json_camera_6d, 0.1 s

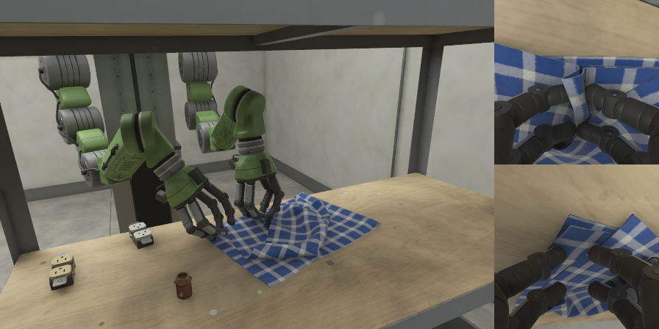R -57 133 664, 60 78 17, 37 -46 81, 18, tips 18 -16 146, 18 18 146, -18 18 146, -18 -18 146. L 35 119 731, 16 98 15, 79 -22 57, 7, tips 18 13 142, 18 -9 140, -18 -8 140, -18 8 140. Camera 1298, -4 -95 -30
{"right": {"position": [-0.057, 0.133, 0.664], "rotation": [-0.708, 0.424, 0.565, 0.367, -0.462, 0.807], "gripper": 0.018, "thumb": [0.018, -0.016, 0.146], "index": [0.018, 0.018, 0.146], "middle": [-0.018, 0.018, 0.146], "ring": [-0.018, -0.018, 0.146]}, "left": {"position": [0.035, 0.119, 0.731], "rotation": [-0.588, -0.033, 0.808, 0.793, -0.217, 0.569], "gripper": 0.007, "thumb": [0.018, 0.013, 0.142], "index": [0.018, -0.009, 0.140], "middle": [-0.018, -0.008, 0.140], "ring": [-0.018, 0.008, 0.140]}}

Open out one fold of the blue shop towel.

{"right": {"position": [-0.057, 0.141, 0.667], "rotation": [-0.709, 0.414, 0.571, 0.369, -0.472, 0.801], "gripper": 0.027, "thumb": [0.020, -0.025, 0.149], "index": [0.018, 0.018, 0.147], "middle": [-0.018, 0.018, 0.147], "ring": [-0.018, -0.018, 0.147]}, "left": {"position": [0.038, 0.119, 0.732], "rotation": [-0.589, -0.034, 0.808, 0.793, -0.217, 0.569], "gripper": 0.000, "thumb": [0.018, -0.001, 0.138], "index": [0.018, 0.009, 0.133], "middle": [-0.018, 0.009, 0.134], "ring": [-0.018, -0.009, 0.134]}}
